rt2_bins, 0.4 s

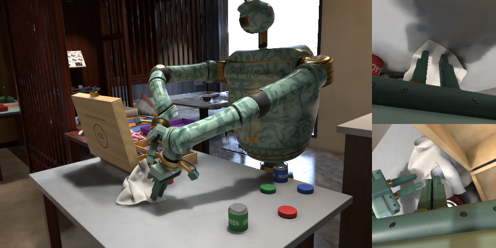R 636 -62 92, 59 28 -76, -15 -88 -44, 2. L 679 46 17, 15 -41 -90, 96 28 3, 20. Base. Camera 1170 835 437, -61 -77 -21, -78 63 -5

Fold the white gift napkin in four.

0 128 128 128 128 128 128 255 129 130 130 127 130 128 186 128 128 128
